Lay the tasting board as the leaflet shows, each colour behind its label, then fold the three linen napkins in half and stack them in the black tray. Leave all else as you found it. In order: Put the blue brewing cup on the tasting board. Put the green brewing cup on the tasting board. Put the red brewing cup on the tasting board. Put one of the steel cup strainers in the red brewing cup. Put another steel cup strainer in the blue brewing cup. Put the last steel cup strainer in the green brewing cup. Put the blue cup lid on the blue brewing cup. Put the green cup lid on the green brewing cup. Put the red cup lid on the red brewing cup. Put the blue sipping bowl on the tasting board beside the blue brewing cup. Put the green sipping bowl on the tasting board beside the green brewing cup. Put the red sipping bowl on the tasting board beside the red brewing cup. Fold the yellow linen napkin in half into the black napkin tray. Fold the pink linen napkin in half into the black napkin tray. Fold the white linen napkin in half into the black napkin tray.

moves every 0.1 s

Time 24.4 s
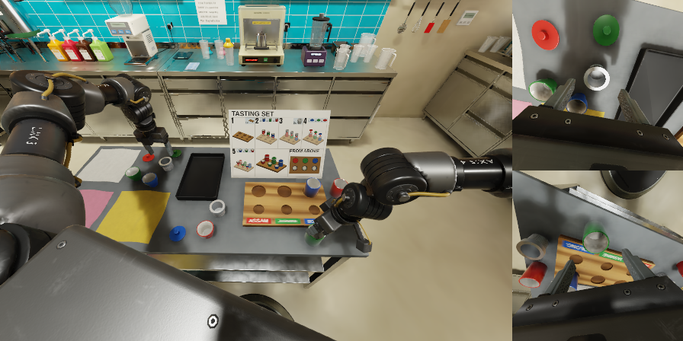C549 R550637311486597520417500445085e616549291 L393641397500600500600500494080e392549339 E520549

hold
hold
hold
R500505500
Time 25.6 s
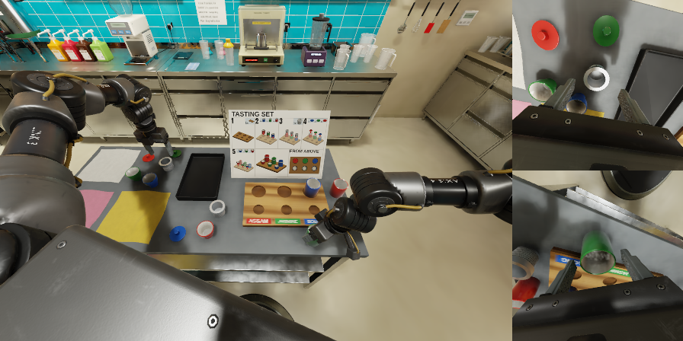C549 R550653312486597520417500445082e616563291 L393641397500600500600500494080e392549339 E520549

R500510499
R500505499
R500502500
hold
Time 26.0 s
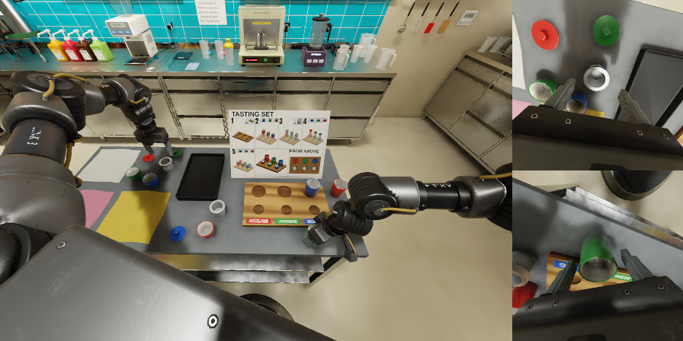C549 R550656311486597520417500445082e616565291 L393641397500600500600500494080e392549339 E520549

hold
R500499500500500500496
hold
R500500500500500500496
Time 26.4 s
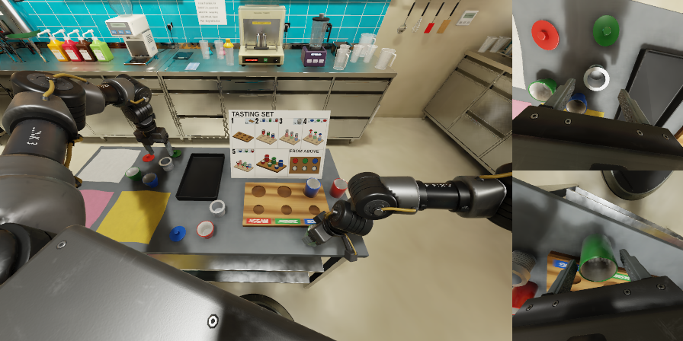C549 R550656312486597520417500445074e616565291 L393641397500600500600500494080e392549339 E520549

hold
R500500500500500500496
hold
R500500500501500500496
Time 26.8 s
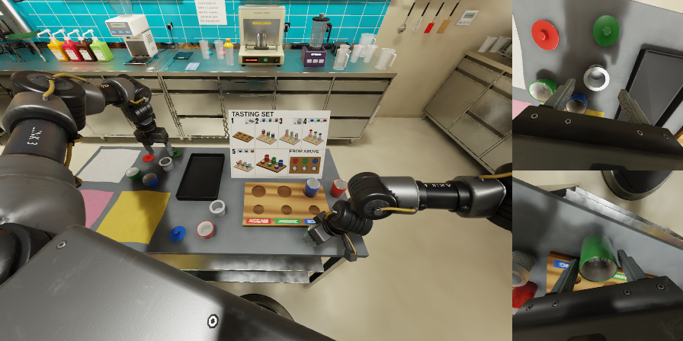C549 R550656312486597520417500445070e616565291 L393641397500600500600500494080e392549339 E520549

hold
R501500499500500500496
hold
R500499500500500500496
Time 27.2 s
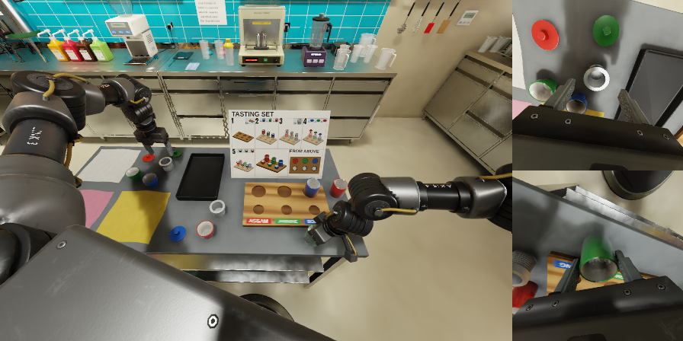C549 R550656311486597521417500445062e616565290 L393641397500600500600500494080e392549339 E520549

hold
R500500500500500500496
hold
R500500500500500500496
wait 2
R500494500
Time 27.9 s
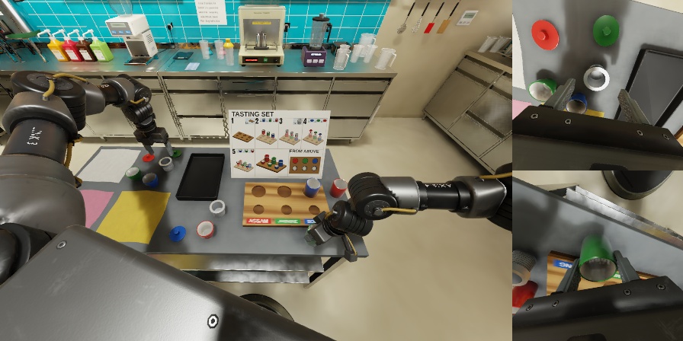C549 R550656312486597521417500445057e616565291 L393641397500600500600500494080e392549339 E520549

R500488500
R500482500
R499479502
R496480509500499500500e495480505
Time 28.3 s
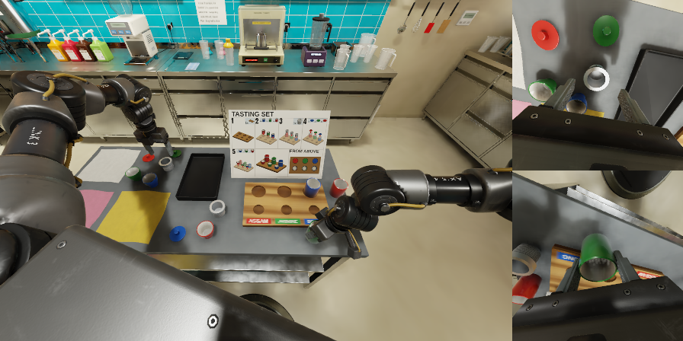C549 R550649312486597521417500445057e616560291 L393641397500600500600500494080e392549339 E520549

R492484518
R488491529500498500500
R484496538500497500500
R482498541
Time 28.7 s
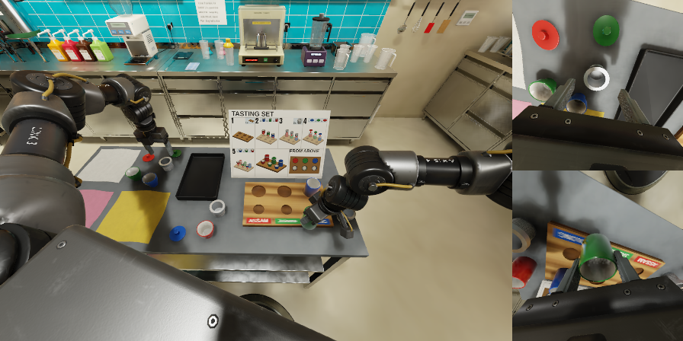C549 R545644324486597520419500442057e610555295 L393640397500600500600500494080e392549339 E520549

R482498541500498500500
R482498541501497500500
R483498541e470498514
R483498540501498500500e468497513
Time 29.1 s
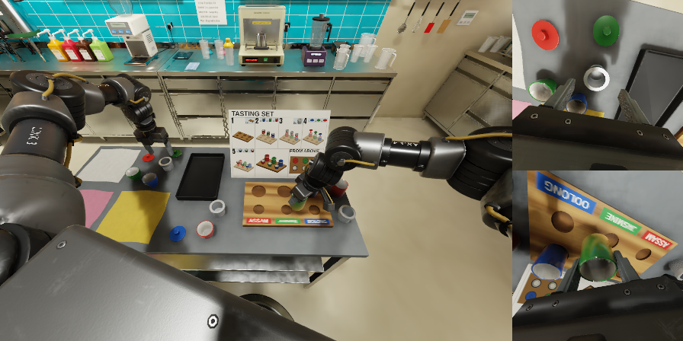C549 R538643340485597519421500439057e597555301 L393640397500600500600500494080e392549339 E520549

R483498539500497500500e466499512
R485499535e468501509
R488502529501499500500e472503508
R493507519501499500500e481506504
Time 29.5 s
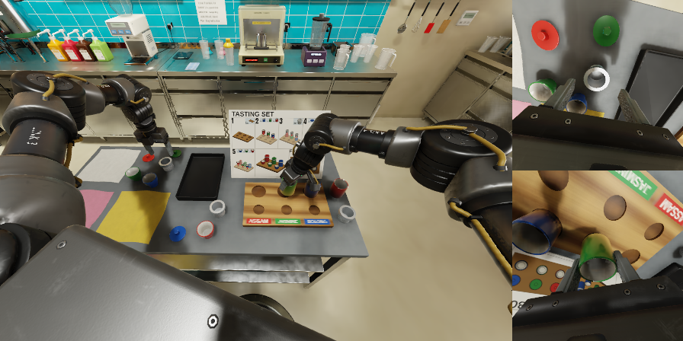C549 R530644358484597519422500437057e583555305 L393641397500600500600500494080e392549339 E520549

R497511510e488508503
R499512503
R501510500
R500505500
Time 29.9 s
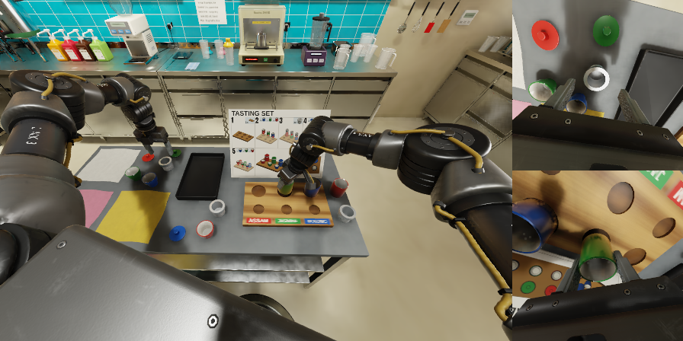C549 R529648360484597519423500436057e580558306 L393640397500600500600500494080e392549339 E520549

hold
hold
hold
hold
hold
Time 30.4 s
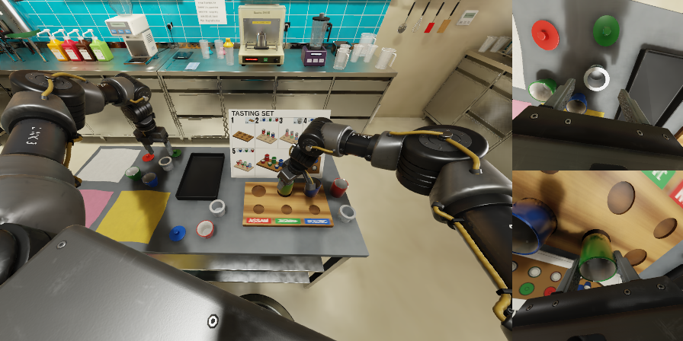C549 R529649360484597519423500436057e580559306 L393640397500600500600500494080e392549339 E520549

R501500499
hold
hold
hold
R500502499
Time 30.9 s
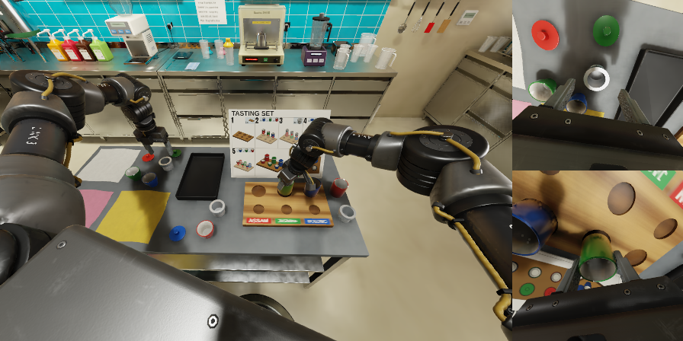C549 R529649360484597519423500436057e580559306 L393640397500600500600500494080e392549339 E520549

R500504498
R501506499
R501506500
R500506500
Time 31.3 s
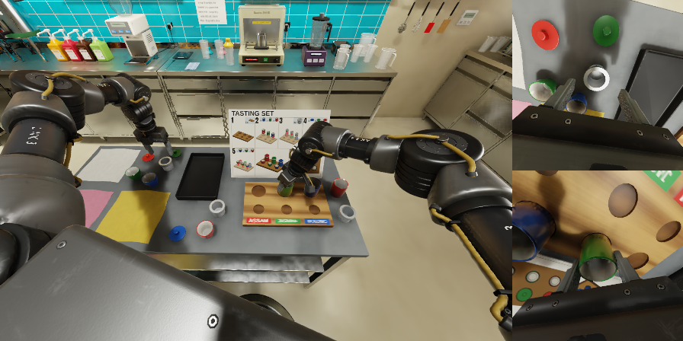C549 R529652360484597519423500436057e580560306 L393640397500600500600500494080e392549339 E520549

R500505499
hold
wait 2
R500501499
R500500499500500500523
